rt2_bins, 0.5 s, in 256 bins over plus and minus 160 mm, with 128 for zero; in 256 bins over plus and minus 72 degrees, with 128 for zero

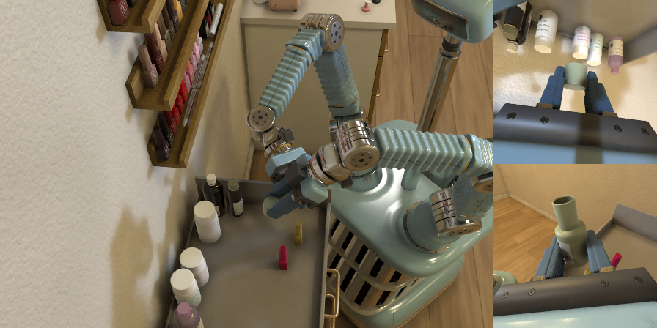R 435 38 151, 13 96 -25, 97 -7 24, 35. L 539 40 229, 62 -36 -70, 51 86 2, 32. Camera 891 519 1101, -33 -54 -78, -80 59 -7

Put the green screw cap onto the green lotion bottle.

0 128 128 128 128 128 128 177 54 131 150 123 120 138 193
